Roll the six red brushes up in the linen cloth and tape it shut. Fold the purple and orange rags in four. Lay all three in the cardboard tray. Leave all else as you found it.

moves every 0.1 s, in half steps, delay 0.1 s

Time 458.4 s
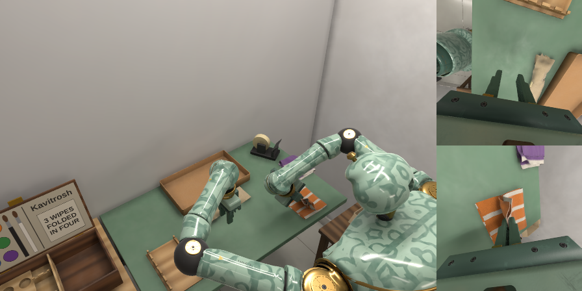C540 R577763479553576537562435544003e610694481 L504742440500600500442500581032e483690370

R489518492506500492500
R490516493505500494500
R492514494503500495500
R494512495503500495500
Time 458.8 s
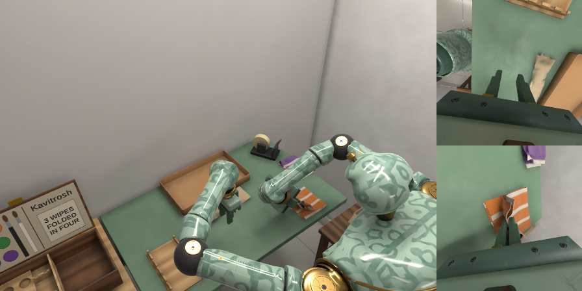C540 R574767478557571541558430541003e604697477 L504742440500600500442500581032e483690370

R497508496
hold
hold
hold
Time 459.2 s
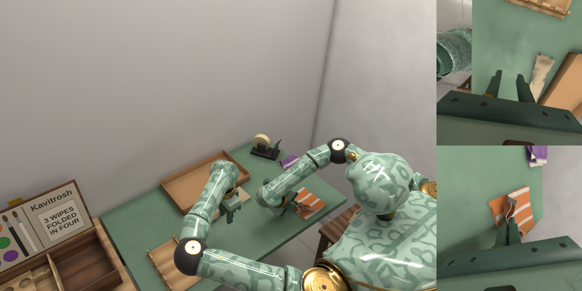C540 R574769477559570542557428540003e603698476 L504742440500600500442500581032e483690370

R500498500500500500510
R502496501500500500506
R504496500
R504498500
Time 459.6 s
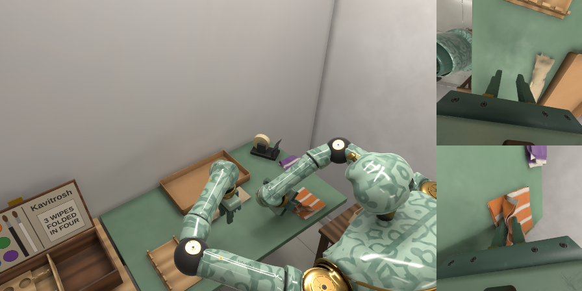C540 R574768477559570541557428540007e603698476 L504742440500600500442500581032e483690370

R502496501500500500504
hold
R494496495499500502500
R488498489498500504500
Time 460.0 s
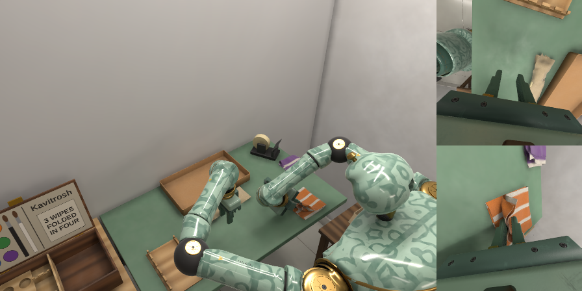C540 R574768477558570541557428541011e603697476 L504742440500600500442500581032e483690370

R484498487497500505500
R482500486497500505500
R482500486498500504500
R484498487497500505500
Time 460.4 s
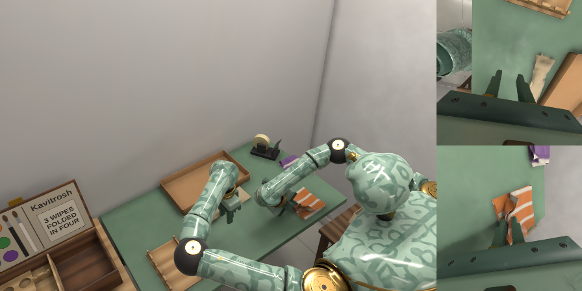C540 R570768475556572540559431542011e601698474 L504742440500600500442500581032e483690370

R484492487497504510500
R488486489494508515506
R489476492493510521500
R492470494495514527503
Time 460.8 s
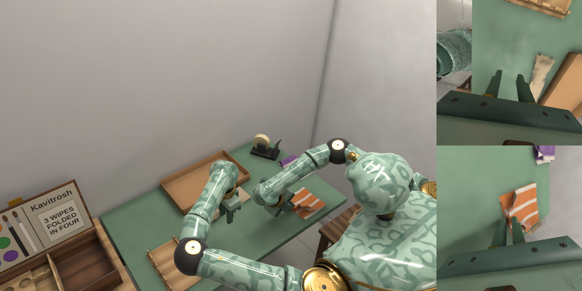C540 R567766472551578535566438542017e604696476 L504742440500600500442500581032e483690370

R497470496494518529500
R501474498495520527504
R506482501498524521500
R508488502500530513503
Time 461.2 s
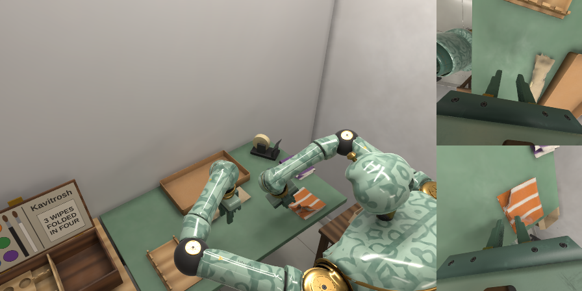C540 R566760472538589526583455533024e612692482 L504742440500600500442500581032e483690370

R511492506501532512500
R512492506501532512504
R514494507501532512500
R514494507501532512504
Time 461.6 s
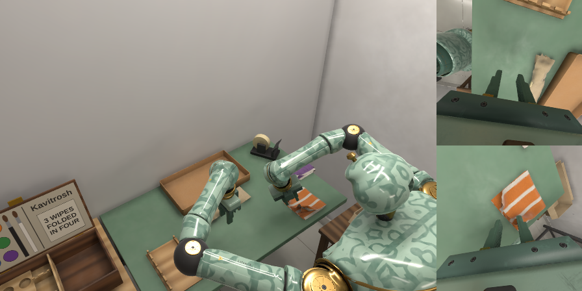C540 R569758473535592518592463512031e617689485 L504742440500600500442500581032e483690370

R514494507501532512500
R517494507500532513503e535498519
R517494507500532513500e535502519
R514494507501532512504
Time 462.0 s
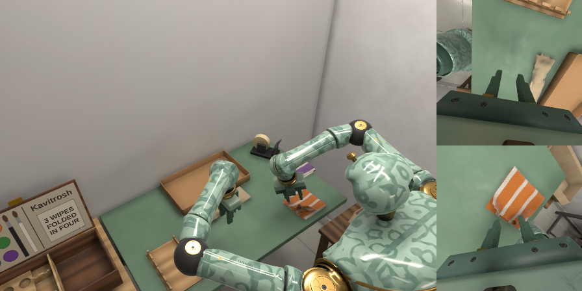C540 R572758475529595511595472488038e625689489 L504742440500600500442500581032e483691370

R514492507501532512500
R514494507501532512503
R514494507501532512500
R514494507501532512504
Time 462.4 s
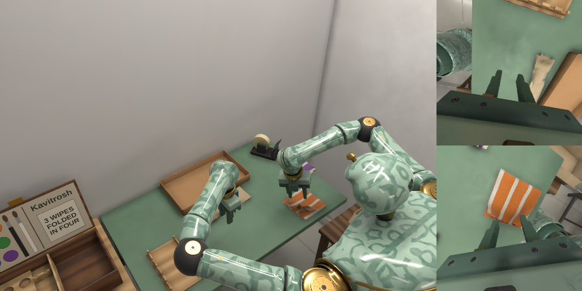C540 R575756477522597505592481465045e632687492 L504742440500600500442500581032e483691370

R514492507501532512500
R516494508501530512503
R516494508501530512500
R515494506500532513504
